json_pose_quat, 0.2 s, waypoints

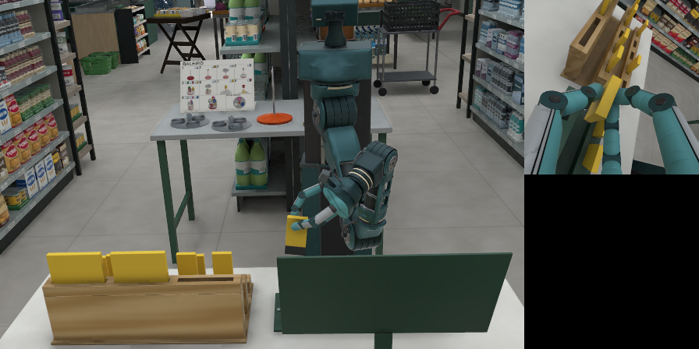R 457 -69 1113, 9 -84 -53, -99 -12 2, 8, tips 0 -19 154, 8 5 149, -8 5 149. Base. Camera 1604 69 1696, -91 -17 -37, -16 99 -5
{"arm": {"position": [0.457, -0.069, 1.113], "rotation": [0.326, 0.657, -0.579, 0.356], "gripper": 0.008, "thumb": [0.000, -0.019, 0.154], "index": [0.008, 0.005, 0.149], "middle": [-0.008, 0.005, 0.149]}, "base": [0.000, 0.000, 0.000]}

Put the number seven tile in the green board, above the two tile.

{"arm": {"position": [0.472, -0.023, 1.107], "rotation": [0.322, 0.659, -0.576, 0.361], "gripper": 0.000, "thumb": [0.000, -0.004, 0.147], "index": [0.000, 0.000, 0.144], "middle": [0.000, 0.001, 0.144]}}
